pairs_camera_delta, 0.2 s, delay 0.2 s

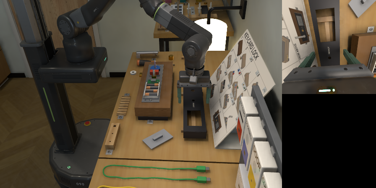R 207 23 1100, 8 82 56, -99 0 15, 96. Camera 721, -8 -82 -56

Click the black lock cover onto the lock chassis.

position x=+2 y=+23 z=+16
